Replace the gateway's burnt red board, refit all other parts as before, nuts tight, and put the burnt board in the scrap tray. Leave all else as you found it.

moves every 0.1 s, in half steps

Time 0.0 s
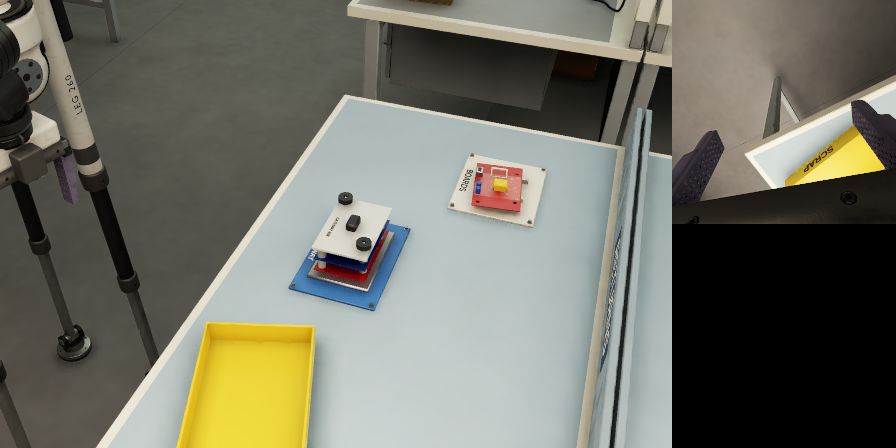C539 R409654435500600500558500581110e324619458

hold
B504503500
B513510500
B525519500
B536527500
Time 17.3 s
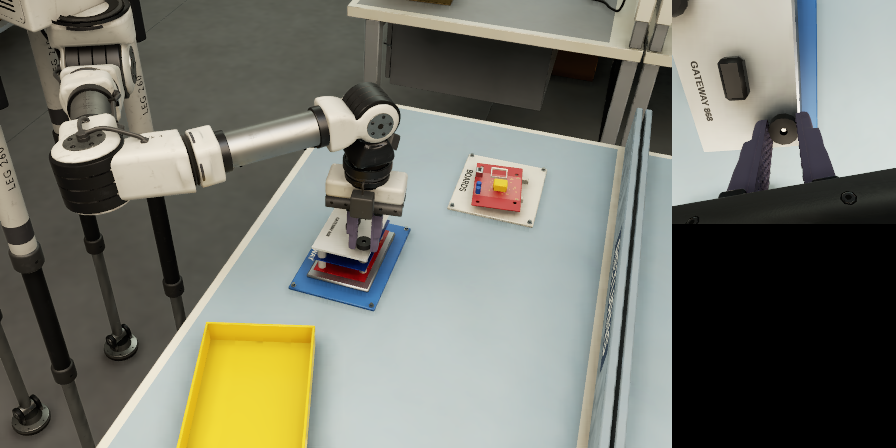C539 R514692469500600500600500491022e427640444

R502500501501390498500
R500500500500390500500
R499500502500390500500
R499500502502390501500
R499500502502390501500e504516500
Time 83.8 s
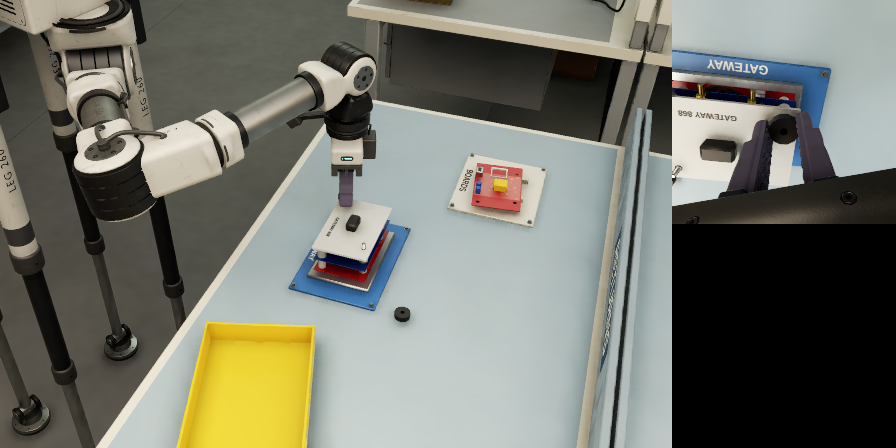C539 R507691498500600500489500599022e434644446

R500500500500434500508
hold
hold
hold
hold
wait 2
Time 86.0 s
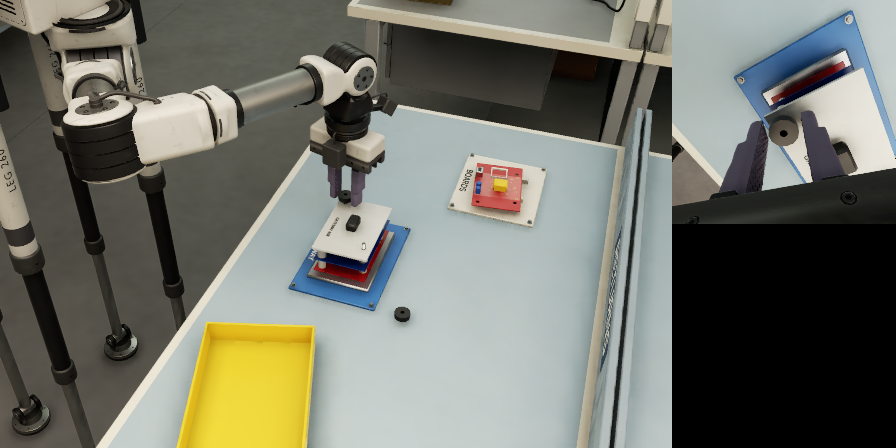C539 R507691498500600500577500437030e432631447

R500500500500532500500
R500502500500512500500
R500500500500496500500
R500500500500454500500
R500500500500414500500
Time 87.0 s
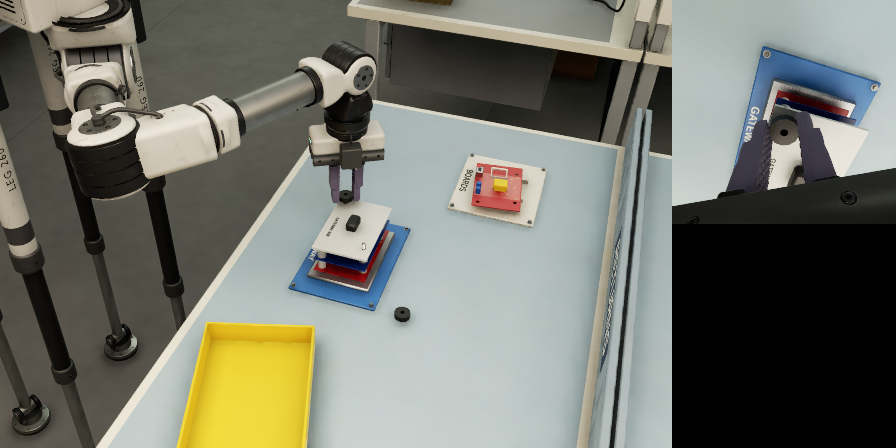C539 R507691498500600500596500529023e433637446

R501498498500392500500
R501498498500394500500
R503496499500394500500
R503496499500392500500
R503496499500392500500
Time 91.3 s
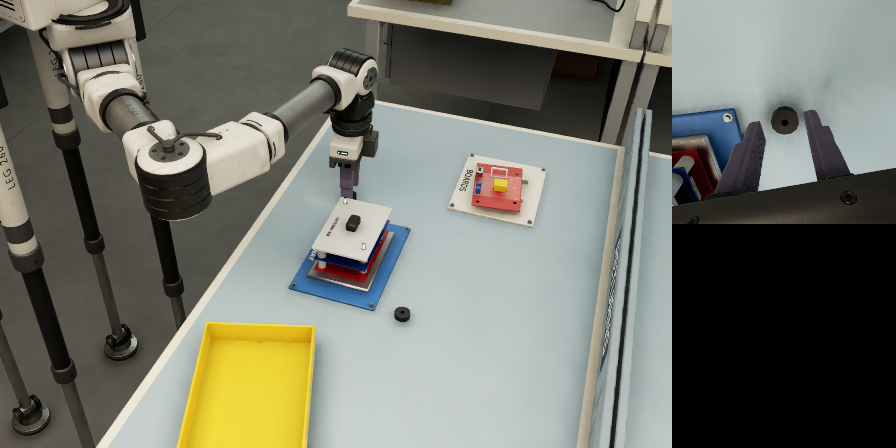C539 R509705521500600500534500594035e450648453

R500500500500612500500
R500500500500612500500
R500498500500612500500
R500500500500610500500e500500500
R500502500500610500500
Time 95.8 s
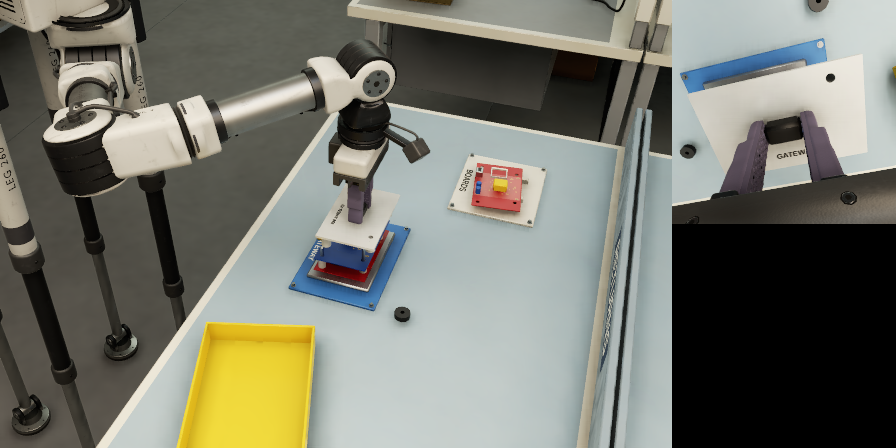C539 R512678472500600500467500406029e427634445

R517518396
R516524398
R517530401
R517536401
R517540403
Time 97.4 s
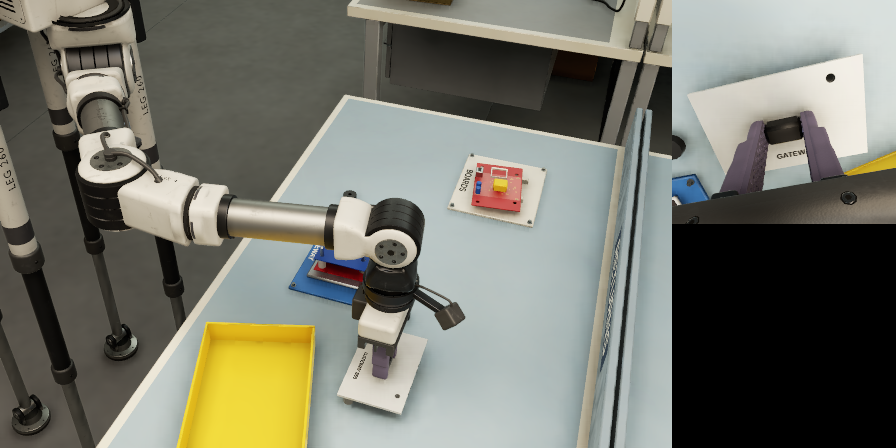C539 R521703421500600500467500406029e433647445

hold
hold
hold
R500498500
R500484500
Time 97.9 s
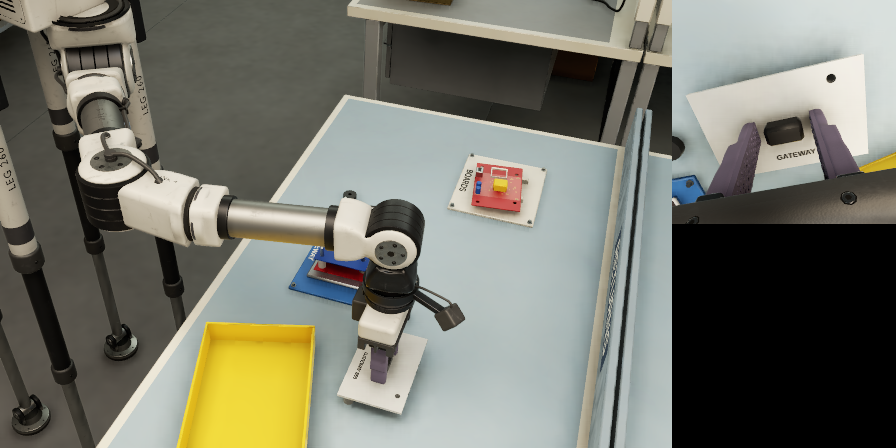C539 R521703421500600500467500406043e433648445

R501468503
R497456519
R494452538500500500497
R488456563e476484495
R486466585e470492494
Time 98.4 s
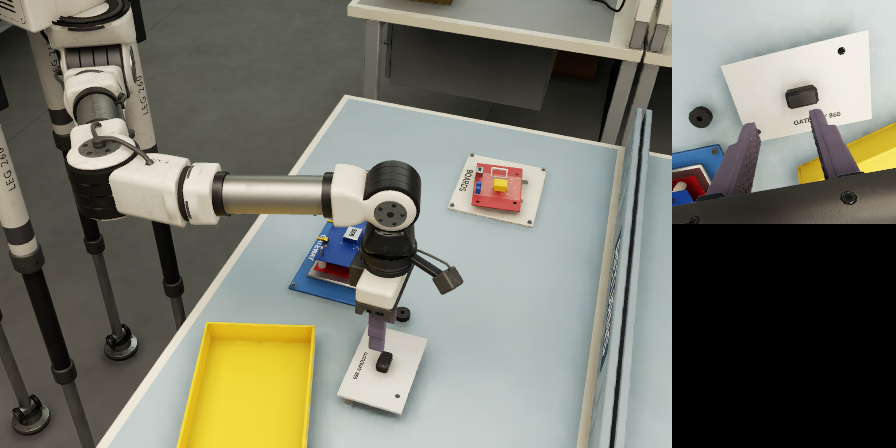C539 R520694427500600499467499406043e430643445

R484476597
R483484601
R483492601
R483494601
R483498604
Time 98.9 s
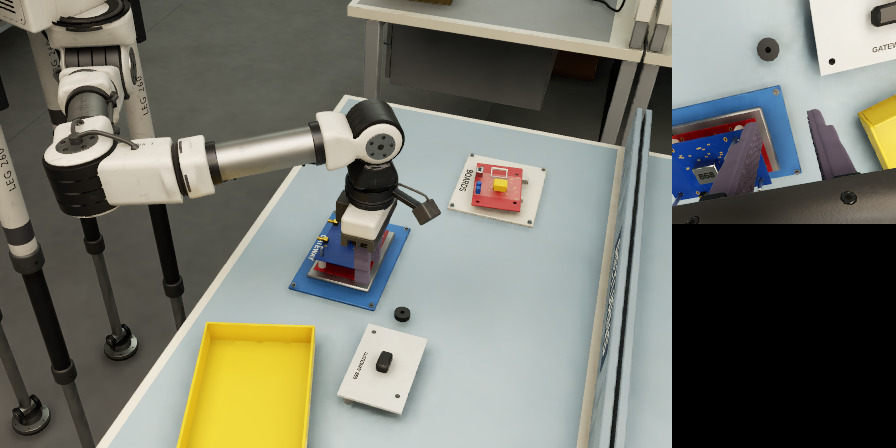C539 R515689456500600499467499406040e425641444

R484502602
R484506597
R486510589
R489514566
R492514543
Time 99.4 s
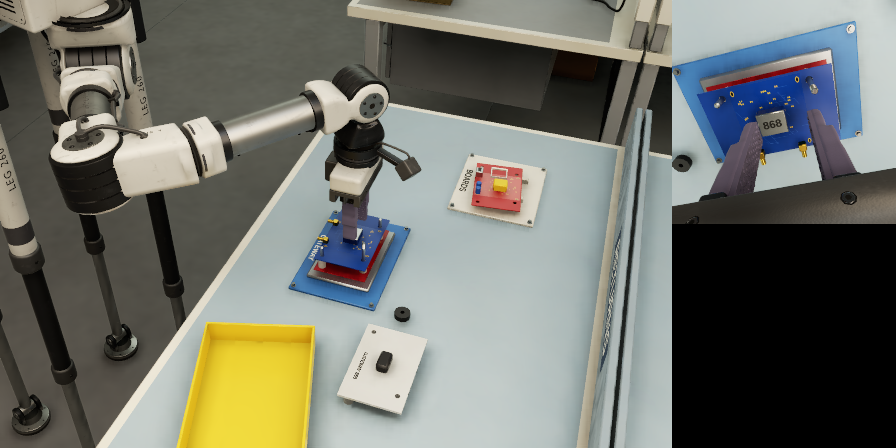C539 R511691480500600500467500406040e428640444

R496510521
hold
R500500500501500498500
R500500500
hold
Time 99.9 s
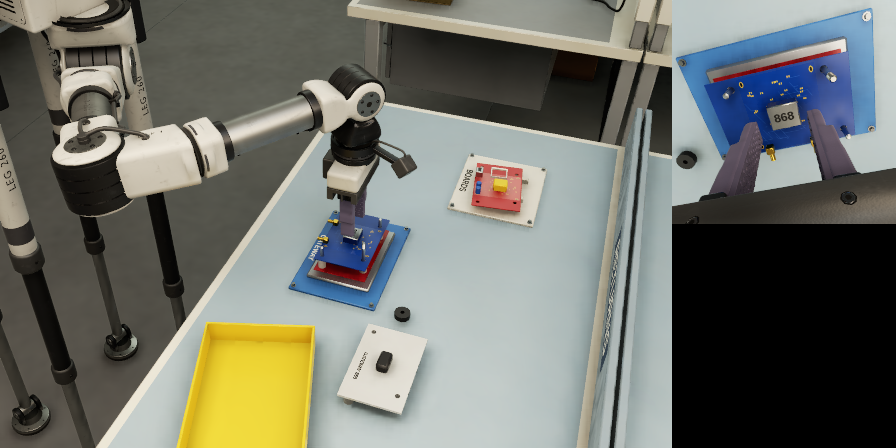C539 R510692483501600500467500406040e428641444

R500502500
R502514501
R502526501
R500530500
R500526500
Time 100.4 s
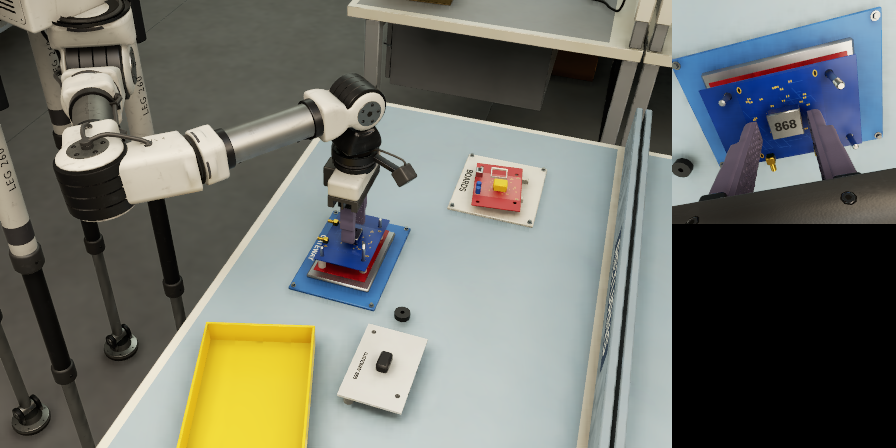C539 R510697483500600500467500406040e428643444

R500516500
hold
hold
R500500500500500500480
hold
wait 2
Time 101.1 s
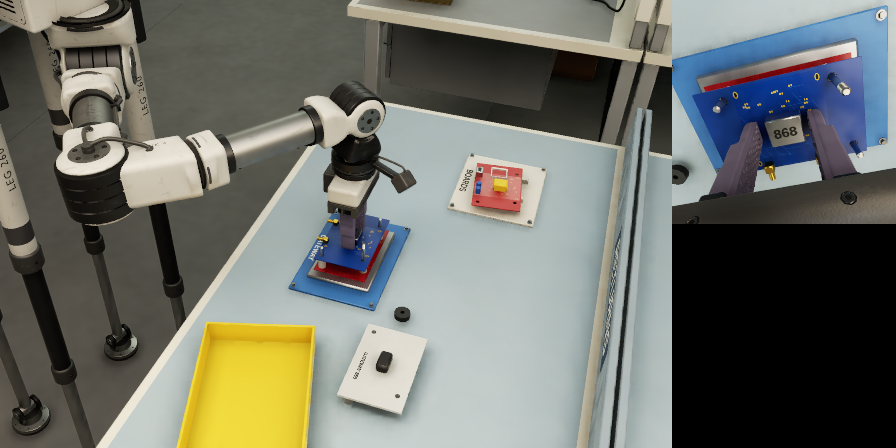C539 R510699483500600500467500406034e428644444

hold
hold
R500498500
R500482500
R500464500
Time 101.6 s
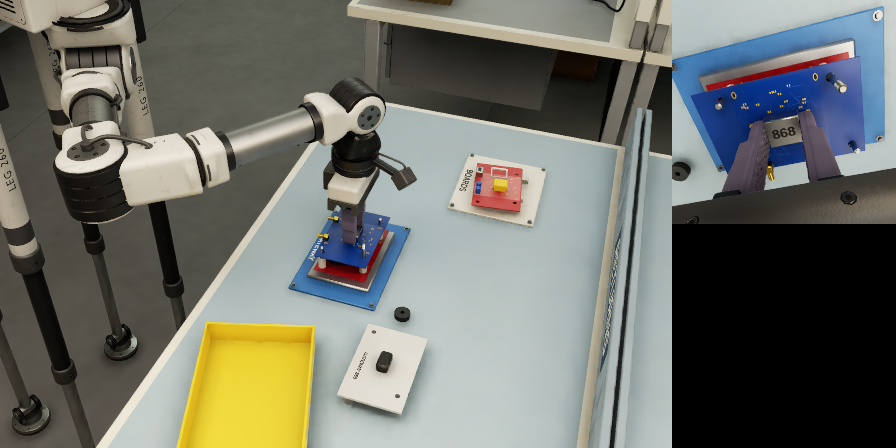C539 R510696483500600500467500406027e428643444

R500450500e505484503
R503448499e509482505
R516456495
R534468490
R562486484
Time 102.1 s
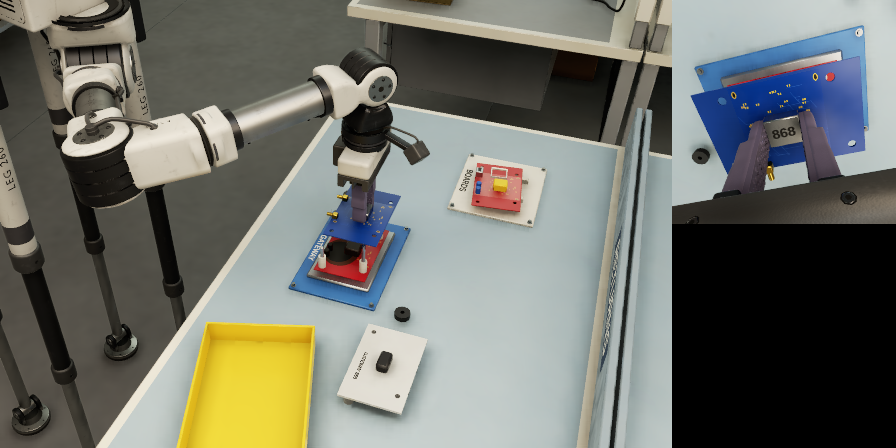C539 R516685481500600500467500406027e431638445

R583502477
R593516475
R596526475
R596536475
R593542475498500499500
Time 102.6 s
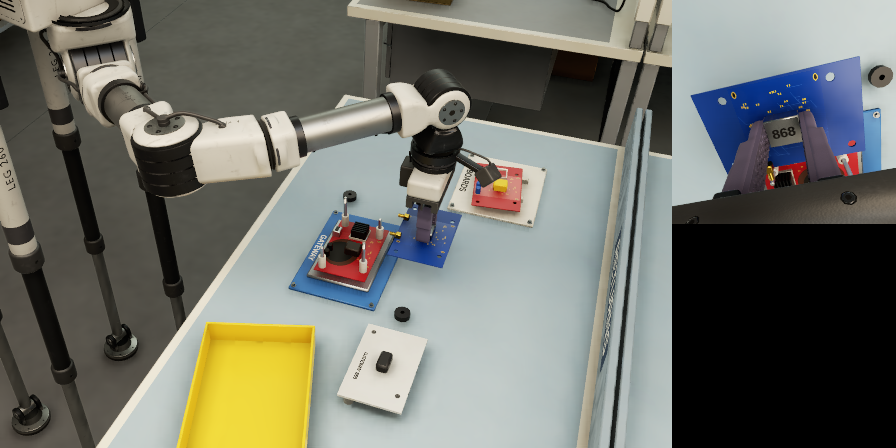C539 R541691474500600500467500406027e450640453

R589552475
R581558478
R560562483
R537560489500500500500
R517548493
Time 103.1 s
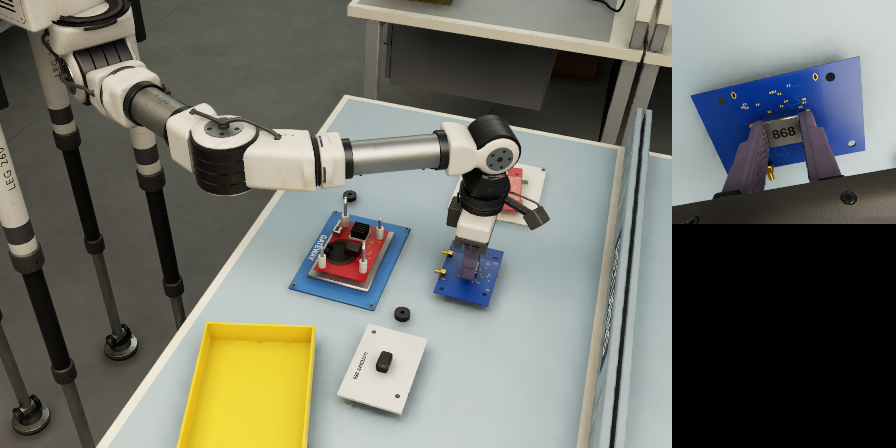C539 R557705470500600500467500406027e466647464

R505534498
R500518500
hold
hold
R500502500500500500514
hold
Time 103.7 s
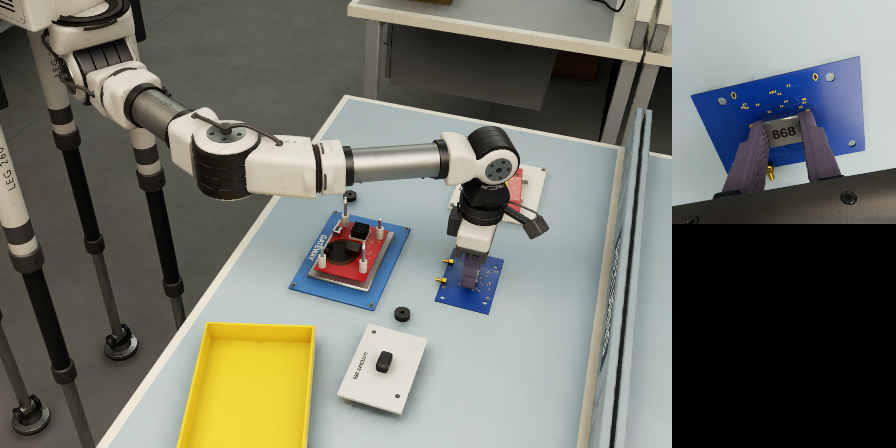C539 R557708470501600500467500406027e466649464

hold
hold
R500496500
R500482500
R497468501500500500496
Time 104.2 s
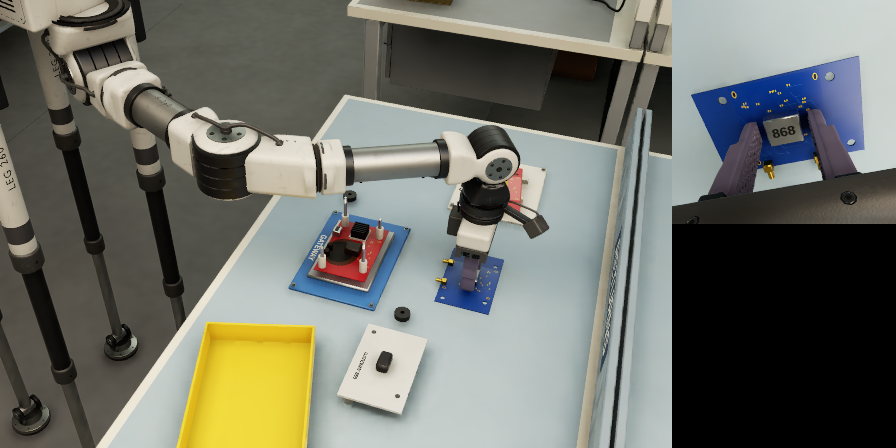C539 R557707470500600500467500406041e466649464

R486454506
R468448515
R444452526
R426462535
R416476543e438496458
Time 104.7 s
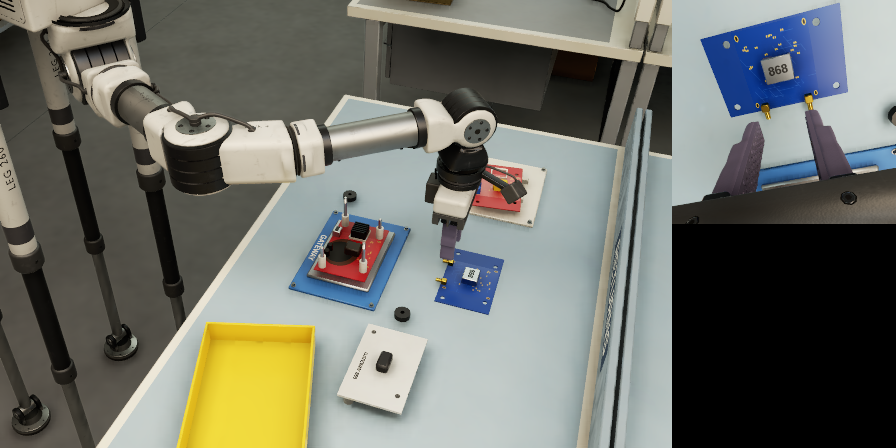C539 R546696475501600500467500406037e457642457

R412484545e437498461
R410492544e435496465
R411498543e443500471
R417504541
R425510538
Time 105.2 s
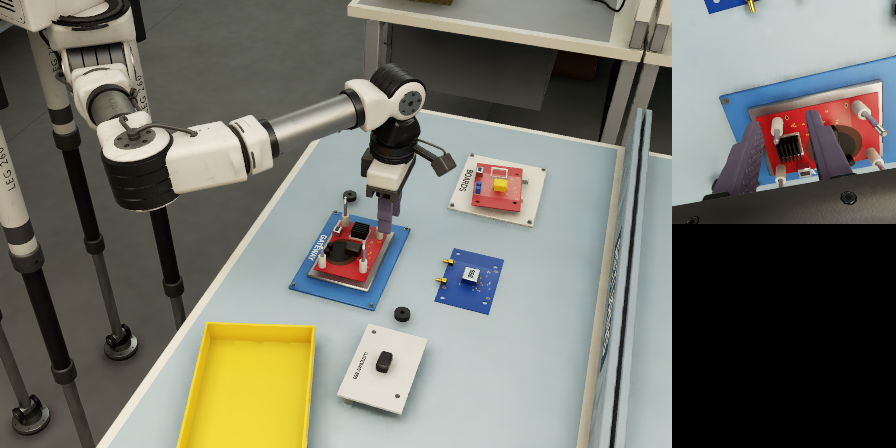C539 R522694487501600500467500406037e440642448

R443514529
R463516520
R481512511
R494504504500500500500
hold
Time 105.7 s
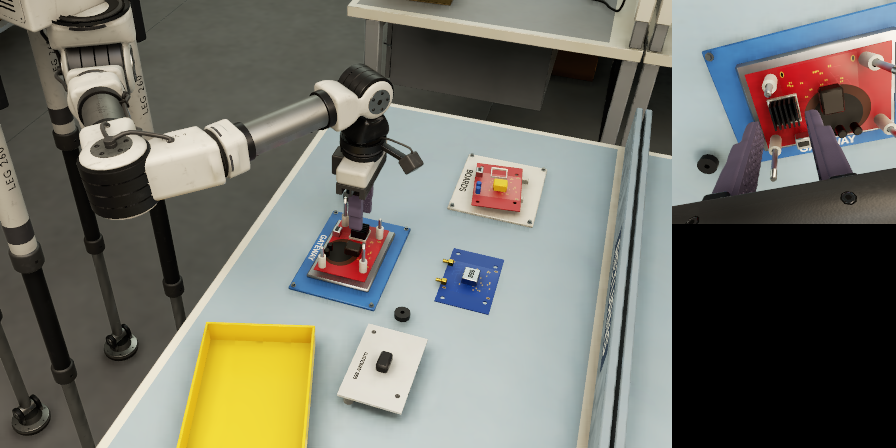C539 R513697492500600500467500406037e435643446

hold
R500514500
R500526500
R501530498
R503526499
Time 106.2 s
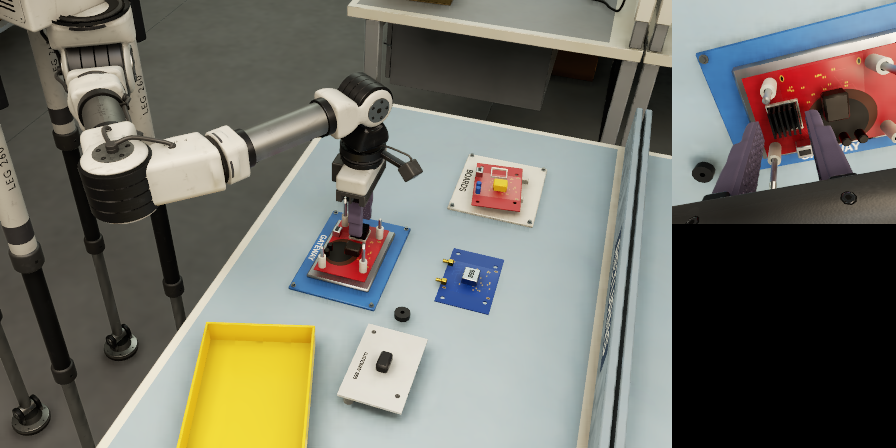C539 R513701491500600500467500406037e435645446

R500516500
R500506500
hold
R500500500500500500481
hold
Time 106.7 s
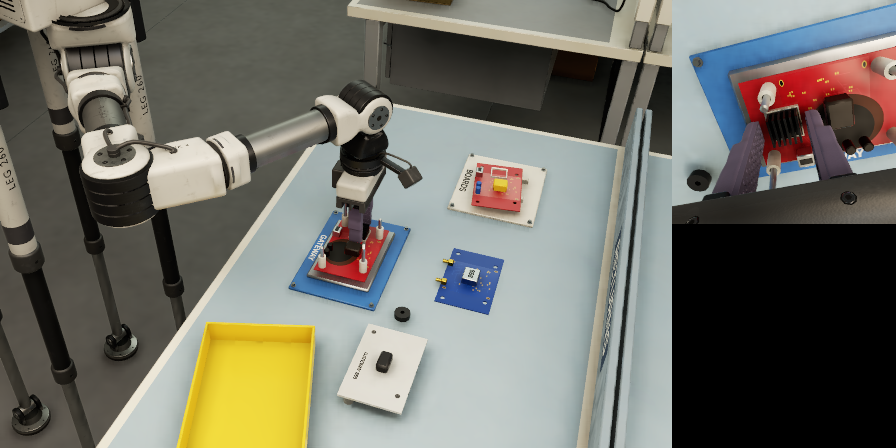C539 R513703491500600500467500406037e435646446

hold
hold
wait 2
R500498500
R500490500
R501480503
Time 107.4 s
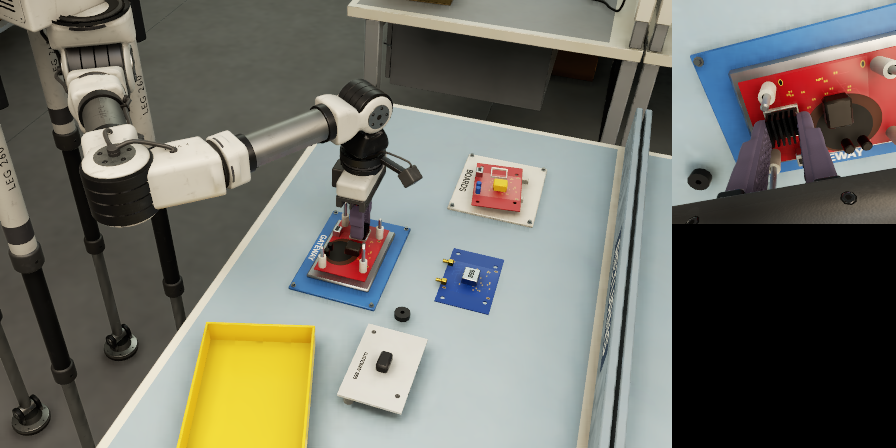C539 R513702491500600500467500406024e435646446

R504474513
R512474529
R520484553
R528498573
R531514581
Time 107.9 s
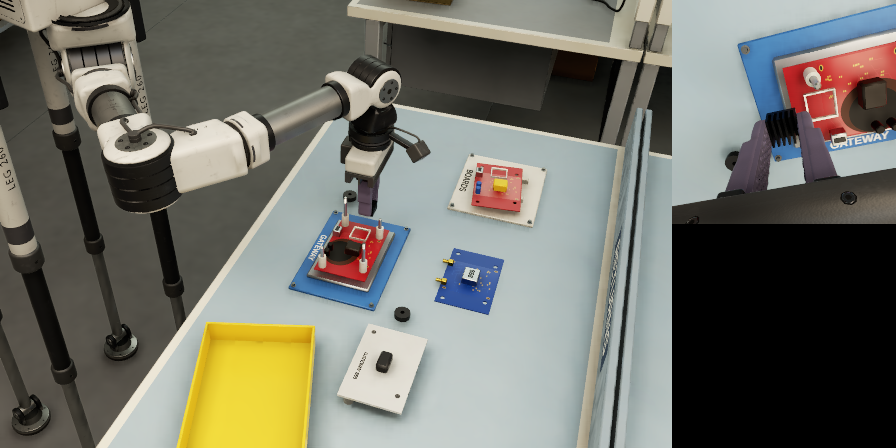C539 R517698502500600500467500406024e443643450

R531526581
R524534564
R517538542
R507536521
R501530507
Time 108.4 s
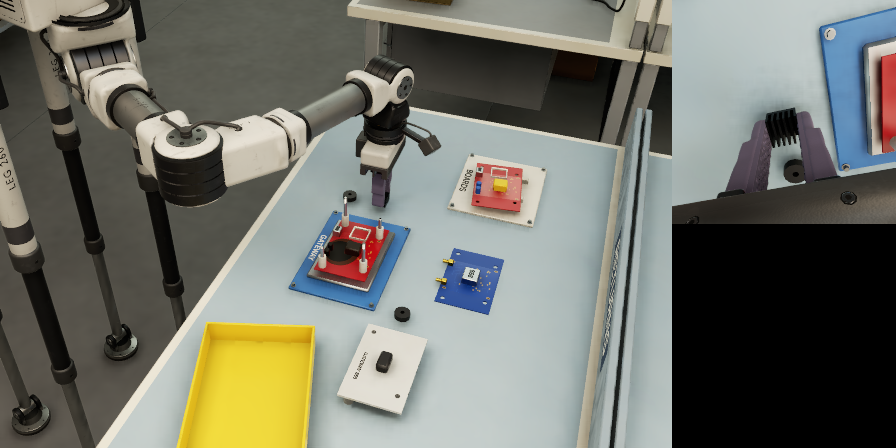C539 R523705516500600500467500406024e455646456

R500516500
hold
hold
R501502498500500500514
hold
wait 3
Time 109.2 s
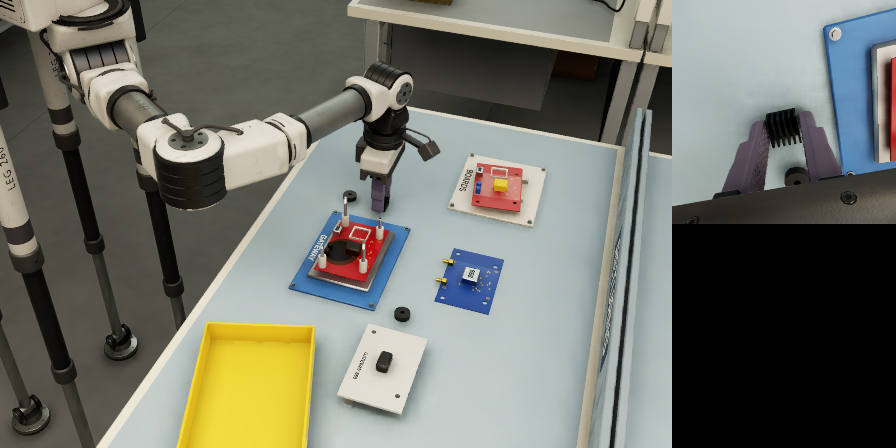C539 R523708516500600500467500406035e455647456

R500500500
R499490502e500502500
R500476500e498494499
R495458493500500500485e493482496
R485440481
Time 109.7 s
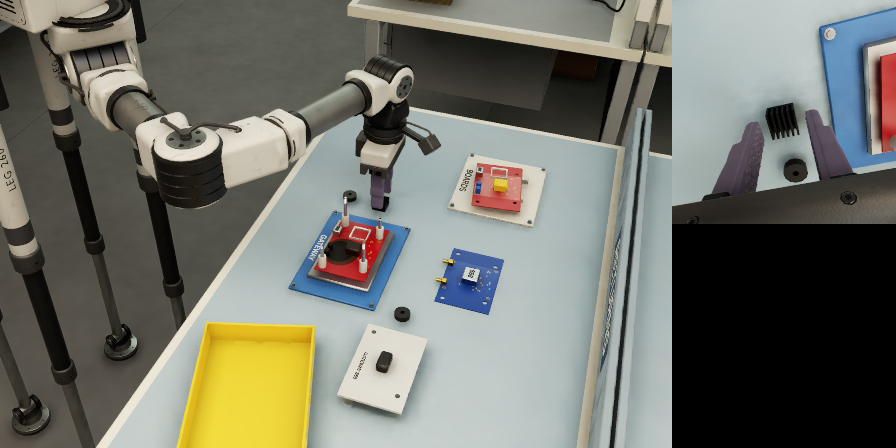C539 R523703516500600500467500406038e455646455

R472432468
R457436452
R451448442
R449462441
R458482450
